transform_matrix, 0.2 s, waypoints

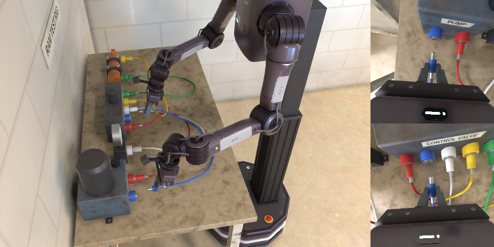R 512 -68 84, 32 0 -95, -6 -100 -2, 18. L 514 363 88, 32 0 -95, 5 -100 2, 18. Base. Camera 535 1119 1088, -12 -72 -68, -99 17 -1
right matrix: 0.944 -0.061 0.323 0.512 -0.063 -0.998 -0.004 -0.068 0.323 -0.016 -0.946 0.084; gripper: 0.018
left matrix: 0.945 0.046 0.323 0.514 0.050 -0.999 -0.005 0.363 0.323 0.021 -0.946 0.088; gripper: 0.018
base: 0.000 0.000 0.000

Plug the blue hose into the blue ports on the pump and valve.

right matrix: 0.950 -0.017 0.312 0.530 -0.019 -1.000 0.002 -0.068 0.312 -0.007 -0.950 0.065; gripper: 0.000
left matrix: 0.949 0.011 0.315 0.532 0.014 -1.000 -0.007 0.363 0.315 0.012 -0.949 0.069; gripper: 0.000
